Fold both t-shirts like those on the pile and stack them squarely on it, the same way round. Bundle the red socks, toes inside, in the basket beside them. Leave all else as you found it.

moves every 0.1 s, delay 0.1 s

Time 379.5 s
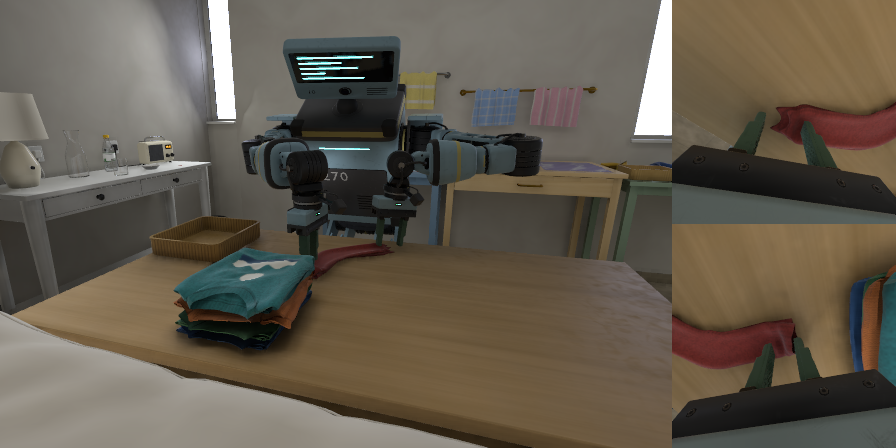C515 R481582455501600502460502408028e445527521 L534586493490599497404489475050e616526495

R496471504
R490476507
R482480511500500500500
R476482516e465491507
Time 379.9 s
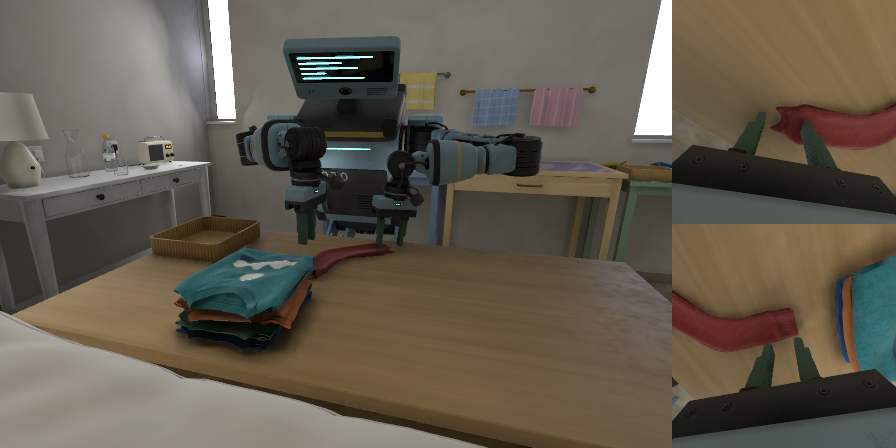C515 R479570456500600500461500408028e440521522 L534586493490599498404489475050e616526495

R471483520e460492510
R467485523e458495513 L500501500
R465487524e458496516
R465487524
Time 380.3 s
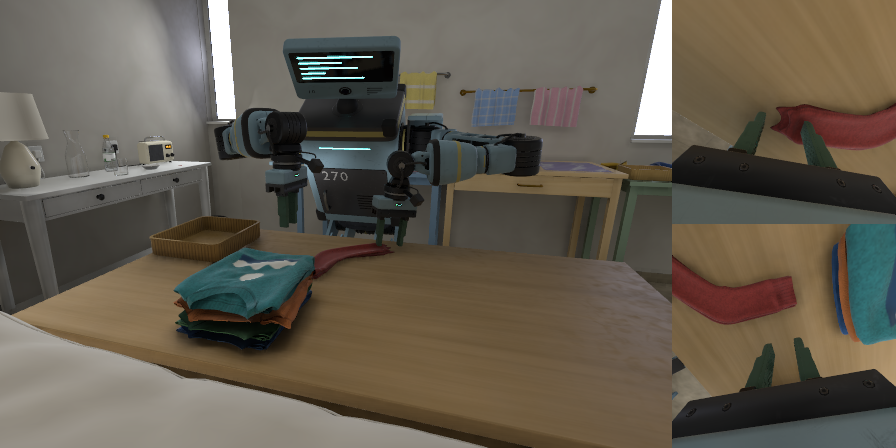C515 R465562466500600500461499408028e419518528 L534586493490599498404489475050e616526495

R468489523
R470490521 L500501500
R471491521
R472492521e472490521 L500501500
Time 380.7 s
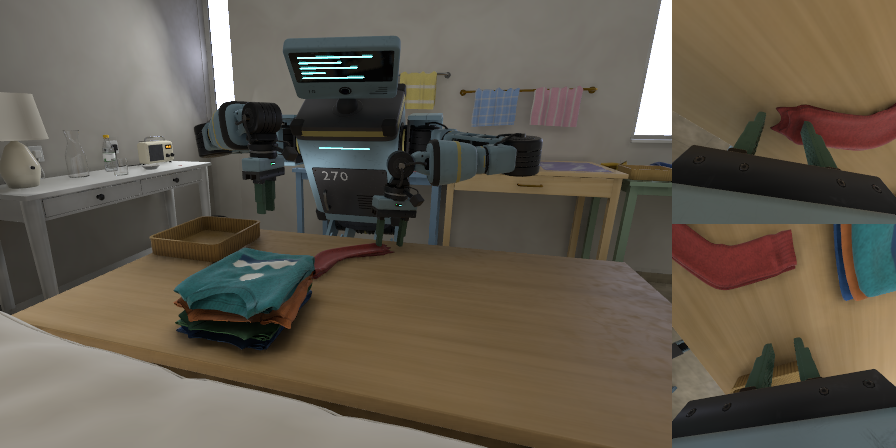C515 R452557475500600499461499408028e407518534 L534586493490599498404489475050e616526495

R472492521e474485521 L500501500
R472492521e475491522
R472493522e476497523 L501501501
R471492521 L500501500
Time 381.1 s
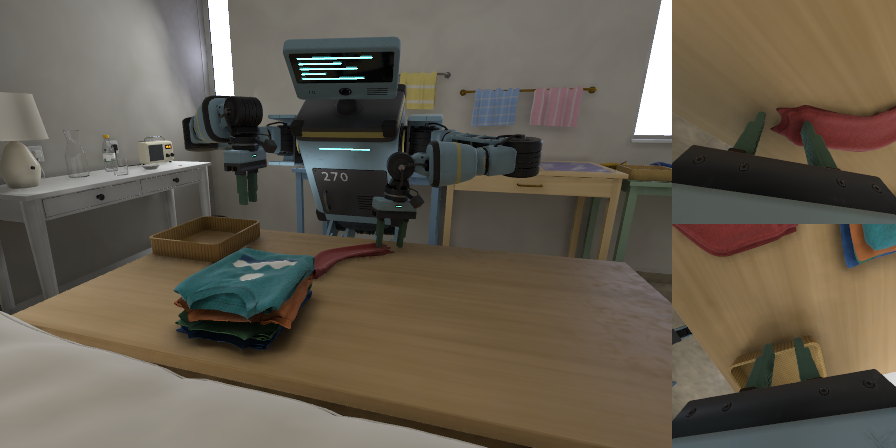C515 R439553486500600499461499408028e393513547 L534587493490599498404489475050e616526495

R471495522
R472496522 L500502500
R476497520
R479498517 L500501500
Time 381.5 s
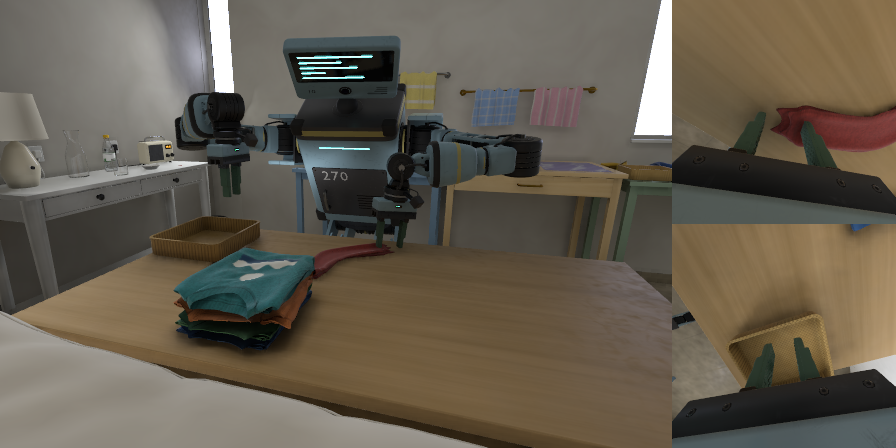C515 R426551495500600499461499408028e384514558 L534587493490599498404489475050e616526495

R485499512 L500501500
R490499508 L500501500
R495500504
hold
